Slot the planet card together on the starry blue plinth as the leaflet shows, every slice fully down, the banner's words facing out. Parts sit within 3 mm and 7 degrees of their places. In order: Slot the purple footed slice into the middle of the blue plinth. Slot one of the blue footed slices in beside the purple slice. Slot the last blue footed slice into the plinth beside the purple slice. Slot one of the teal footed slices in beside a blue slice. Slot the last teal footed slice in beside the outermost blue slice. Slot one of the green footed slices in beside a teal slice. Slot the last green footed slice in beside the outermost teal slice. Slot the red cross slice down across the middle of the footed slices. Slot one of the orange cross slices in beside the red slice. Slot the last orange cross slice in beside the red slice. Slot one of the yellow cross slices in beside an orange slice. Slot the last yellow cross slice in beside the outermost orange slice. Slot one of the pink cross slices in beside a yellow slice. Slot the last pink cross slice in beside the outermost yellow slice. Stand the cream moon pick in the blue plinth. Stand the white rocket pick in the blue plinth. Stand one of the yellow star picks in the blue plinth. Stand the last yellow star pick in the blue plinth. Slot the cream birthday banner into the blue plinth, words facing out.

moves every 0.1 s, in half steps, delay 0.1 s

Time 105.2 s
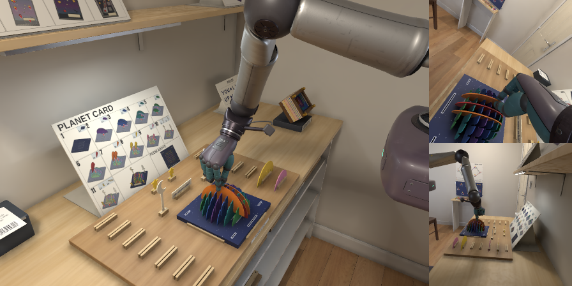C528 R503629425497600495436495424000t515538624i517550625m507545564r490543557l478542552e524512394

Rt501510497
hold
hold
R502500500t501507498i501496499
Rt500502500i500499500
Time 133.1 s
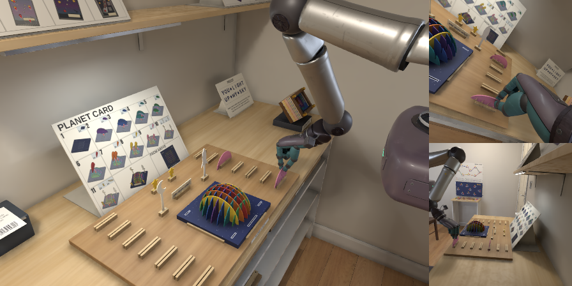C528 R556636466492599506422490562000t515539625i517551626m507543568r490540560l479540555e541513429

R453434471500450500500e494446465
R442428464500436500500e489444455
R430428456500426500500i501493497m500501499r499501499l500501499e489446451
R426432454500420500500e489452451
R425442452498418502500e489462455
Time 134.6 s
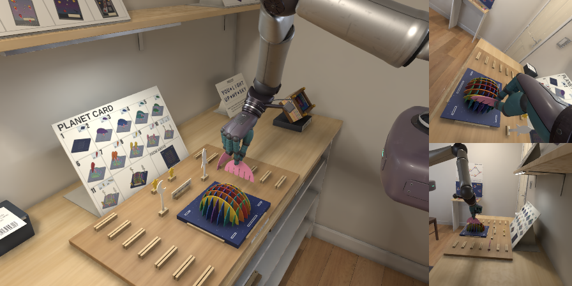C528 R515618441494600492431490428000t515538625i517551625m507544565r490542557l479541552e531505408

R496526496
R502514498t502509497i501494498
hold
hold
hold
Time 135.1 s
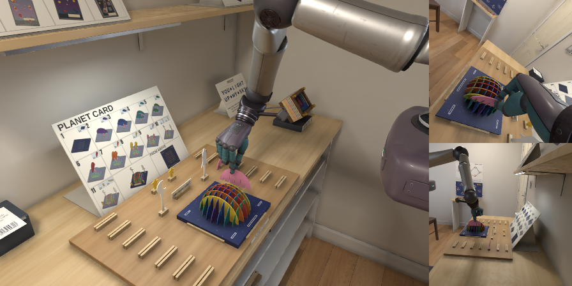C528 R513623440494599492437490423000t516539624i518551626m507544565r490542557l479541552e530510409

hold
hold
R500500500504506496500
R500504500507510495500e490504479
R500514500507510495500
R502526498
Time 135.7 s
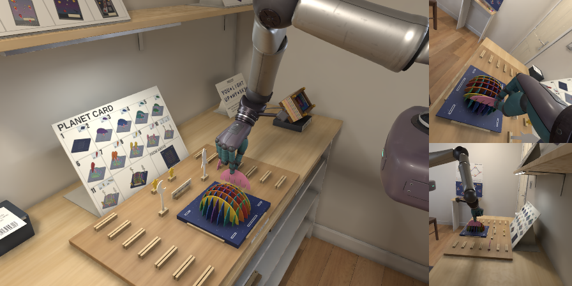C528 R513624440495600494434493426000t516539624i518551626m507544565r490542557l479541552e529509408

R502536500
R502542500
R502544500
R502538500
R502524500
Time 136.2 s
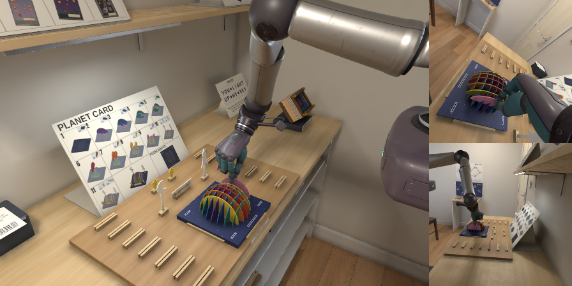C528 R513633440496600495432494427000t516539624i518551626m507544565r490542557l479541552e528516408

R502510500
hold
hold
R502500500t501506498i500495498
Rt500502499i500498499
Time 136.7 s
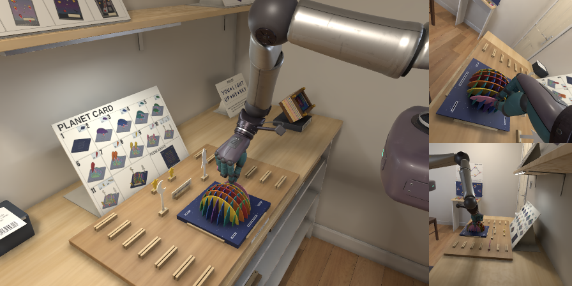C528 R513634440496600495432494427000t516539624i517551626m507544565r490542557l479541552e528518409

Rt500499500i500501500
R504496500t500497500i500503500
R504488502t500495500i500505500
R504478502t500488500i498516500m500499504r500499504l500499502
R504466502t500492500i498516499m500500506
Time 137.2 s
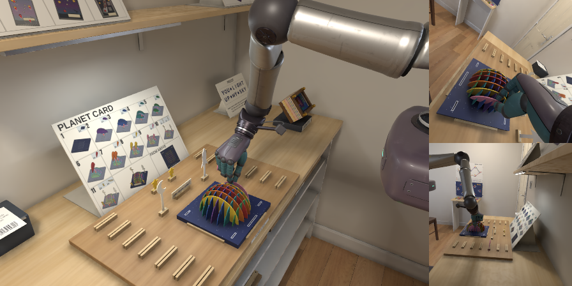C528 R513633440496600495432494427003t515533624i517557625m507544566r490542558l478540553e528517409

R504456502t500496500i497515499m500500503l500499505
R501444510500508500500i498510499m500500502r500500502
R499438524500520500500i498506500m500500502r500500502l501500504
R499436550500540500500i500496501r500500502
R500442574500558502500i501494501m500500502r500500502
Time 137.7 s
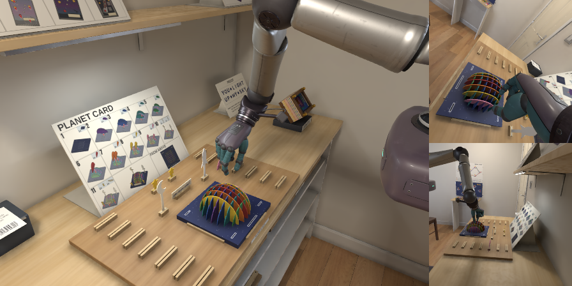C528 R513622444496600496425494434014t515529624i514572625m507544571r490541563l479539559e530508408

R498456592500572502500i501493501m500500502r500500502l500500501
R497472600500578504500
R495490602500580504500m499500502
R497506602500582504500r500499501
R497520602500582502500
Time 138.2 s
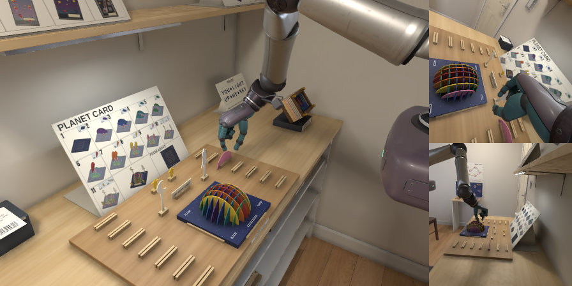C528 R512616463492600498403492477011t515529624i515565626m506543573r490541565l479539560e534503413

R497532600500582502500m500500501r500499501e500526518
R497544602502582502500
R495554600502582502500
R496564594502578502500
R495566584502570502500
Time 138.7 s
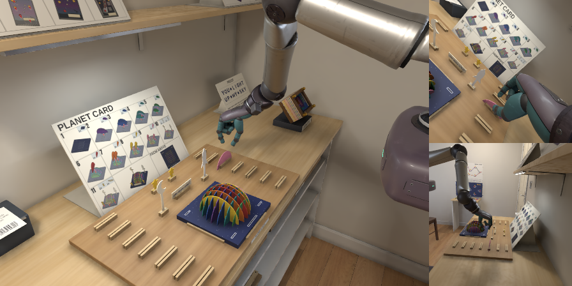C528 R511624484491600502407491536011t515529624i515565626m506543574r490540566l479539560e535509418

R497562564502554502500
R498554542502536502500
R500542520502518500500
R501530506
hold
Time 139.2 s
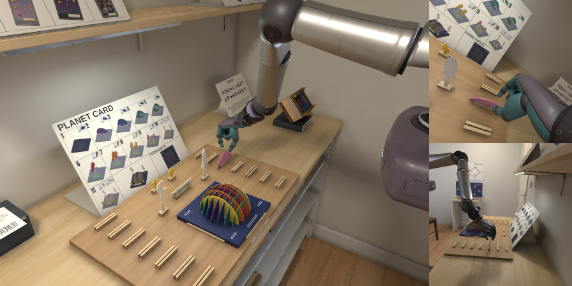C528 R510636496492600505423490563011t515529624i515565626m506543574r490540566l479539560e535519422

hold
hold
R502500500
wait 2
R502508500t500505500i500494500
R504516500500502500500e496522500
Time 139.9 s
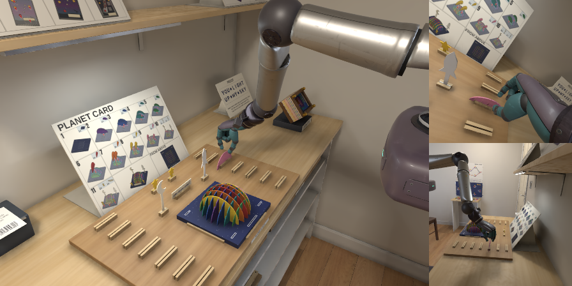C528 R510637496492599506423490563010t515529624i515565626m506543574r490540566l479539560e534521422

R504520500t500505500i501494500
R502514500t500505500i501494500
R500508500t500504500i501494500
Rt499505500i500494500
Rt499505500i500495499
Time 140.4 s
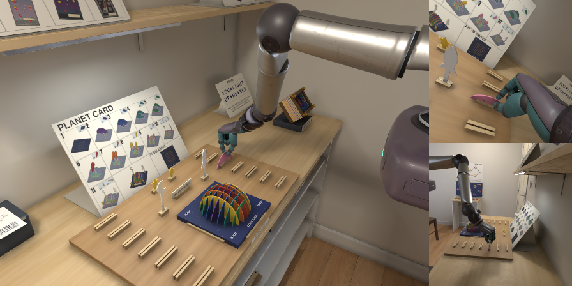C528 R510641496492600506423490564000t515536625i516555626m506543574r490540566l479539560e534524422

Rt500505500
Rt500502499i500497499
Rt501505498i501493498m500500498r500500499l500500499
R502496498t501507497i502491497m500500497r500500497l500500497
R502492498m500500497l501500497
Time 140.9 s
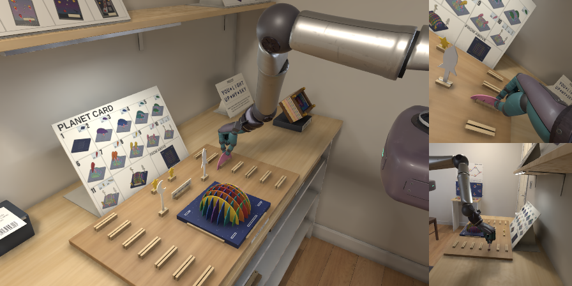C528 R510641496492600506424490564000t515539624i516552626m506543573r490540565l478539559e534524422

R502486498m500500497r500500497
R502480498t501508498m500500497r500500497l501501498
R502474496500498500500m500500497l500500498
R501466492500494500500m500500497r500500497l500500498
R499456474500484500500m500500497l500500498
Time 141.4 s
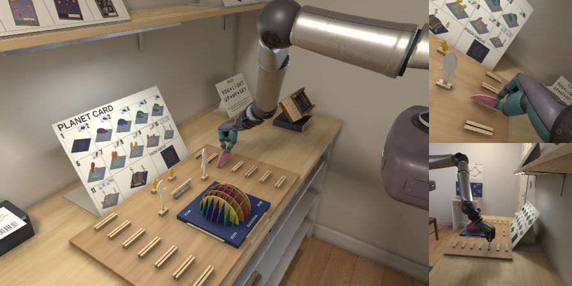C528 R511637496492600506423490563000t515539624i517552626m506544569r490540561l479540555e534522422

R493446449500470500500
R489436414500452500500m500501498r500501498l500501498e494444465
R486428388500436500500e493438455
R484428370500426500500e493438451
R483432359498420500500m500500499r499502499e495440451
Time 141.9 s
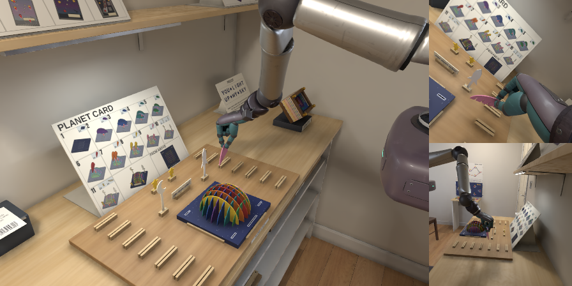C528 R508624478490599504406490533000t515539625i517552626m506545565r490541558l478541552e533508414

R483444357498418500500e495450451
R483452357498416500500e495460451
R483466357498416500500e491472449
R481476357498416500500e489480449
R481490357498416500500e486494446
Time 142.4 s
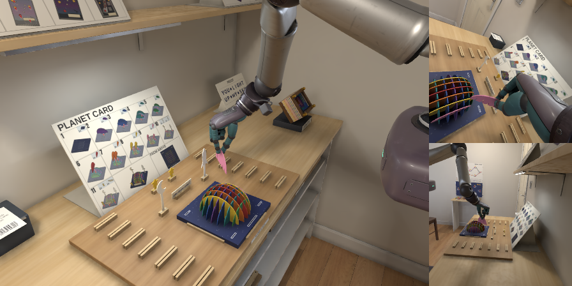C528 R503614448490600498404490474000t515539625i517552626m506544564r490542557l478541552e531499403

R481502359498418500500
R482520365498422500500
R485532378498430500500
R489542410498448500500
R494542443498466500500
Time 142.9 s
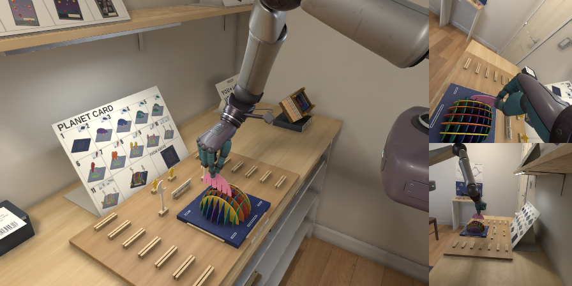C528 R499618421493600493431490428000t515539625i517552626m506544564r490542557l478541552e527502392

R499536474
R501526490
R502514498
hold
hold
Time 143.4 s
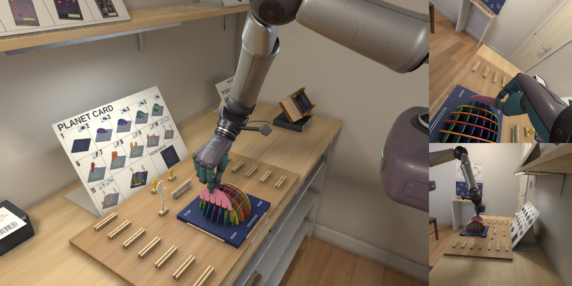C528 R498624417494599492436490424000t515539625i517552626m506544564r490542557l478541552e526506392

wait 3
R504498502
Rt502507497
hold
R504498500
hold
hold
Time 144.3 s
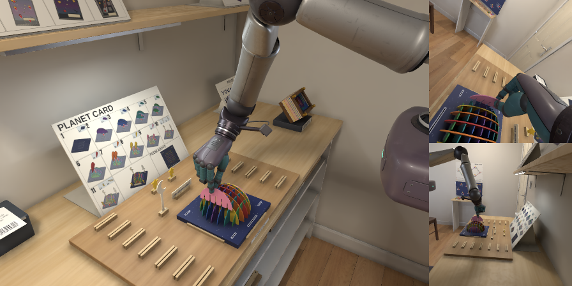C528 R499624418494599492436490424000t516539624i517552626m506544564r490542557l478541552e526506392

R502500500500504500500
R502502502502506500500
R502510500502506500500
R502520500
R502532500
R502540502
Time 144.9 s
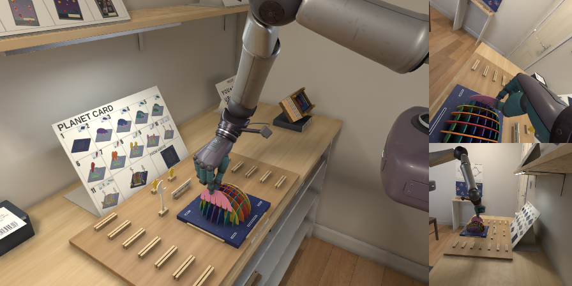C528 R499625418494600493434491426000t516539624i517552626m506544564r490542557l478541552e526507392

R502540500
R502534500
R502520500
hold
hold
